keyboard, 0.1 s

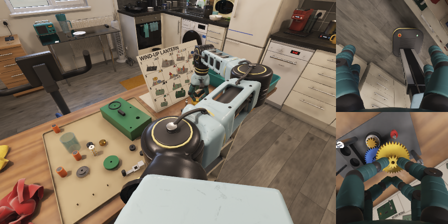R 148 464 645, 0 100 0, -100 0 8, 10, tips 19 -12 130, 19 15 131, -19 5 130, -19 -6 130. L -303 283 -277, 0 100 0, 12 0 99, 112, tips 19 66 131, 19 -66 131, -19 -66 131, -19 66 131. Base. Head -83 41. Camera 565, 0 66 75, 100 0 0

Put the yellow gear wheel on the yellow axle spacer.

R> d1 f2 x10
